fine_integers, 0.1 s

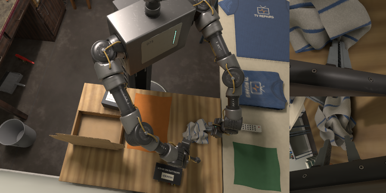R 543 -28 71, -31 69 -65, 54 -44 -72, 31. L 550 130 16, -30 -21 -93, -58 81 0, 3. Base. Camera 592 -382 1295, -32 21 -92, 53 85 1
54325,-2839,7087,-21288,-8181,515,3061,55009,13049,1645,8521,-26398,1586,252,0,0,0

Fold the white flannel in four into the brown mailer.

53297,-1816,6623,-21294,-8161,506,3061,54957,12988,1313,8499,-26394,1629,451,-1,0,0
